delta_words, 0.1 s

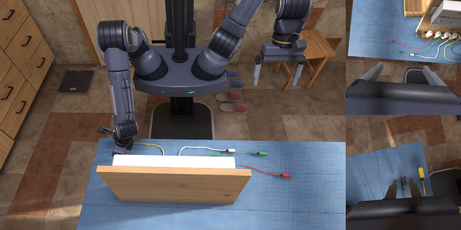R -275 909 450, -34 94 6, 16 0 99, 31. L 302 563 518, -1 94 -34, -100 1 5, 110. Base. Camera 1707, -4 82 57, 100 5 0

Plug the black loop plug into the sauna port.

R down 11 tipaway 0 L right 0 B500500500
